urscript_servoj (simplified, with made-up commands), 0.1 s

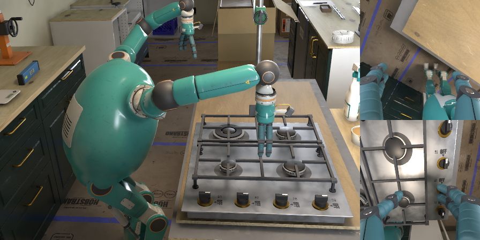R joints 84 132 -60 76 116 -102 94, 280 -670 210, 0 0 -100, -50 -86 0, 69, tips 0 -44 145, 12 43 147, -12 42 147. L joints 121 78 -55 104 -66 115 -29, 446 242 231, 0 1 -100, 0 -100 -1, 126, tips 0 75 145, 12 -74 147, -12 -74 147. Torso joints 386. Base. Camera -366 -1590 868, 34 83 -45, 92 -40 -5
right: servoj([1.4737, 2.3112, -1.0509, 1.3232, 2.0201, -1.7749, 1.6410])
right: rq_move(116)
right: set_thumb([0.000, -0.044, 0.145])
right: set_index([0.012, 0.043, 0.147])
right: set_middle([-0.012, 0.042, 0.147])
left: servoj([2.1053, 1.3624, -0.9515, 1.8130, -1.1526, 2.0073, -0.4996])
left: rq_move(0)
left: set_thumb([0.000, 0.075, 0.145])
left: set_index([0.012, -0.074, 0.147])
left: set_middle([-0.012, -0.074, 0.147])
set_torso([0.386])
set_base([0.000, 0.000, 0.0000])

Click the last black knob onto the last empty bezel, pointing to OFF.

halt
